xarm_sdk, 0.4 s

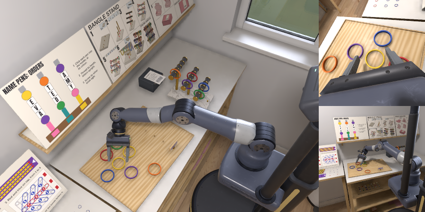R 618 358 853, -35 61 -71, 86 51 1, 79. Base. Camera 90 815 2078, 34 -54 -77, -85 -53 0
arm.set_servo_cartesian([617.7, 358.5, 852.8, 179.5, -45.0, 120.7])
arm.set_gripper_position(609)
base.move(0.0, 0.0, 0.0)

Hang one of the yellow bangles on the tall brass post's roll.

arm.set_servo_cartesian([617.7, 359.0, 823.6, 179.6, -45.1, 120.6])
base.move(0.0, -0.1, 0.0)
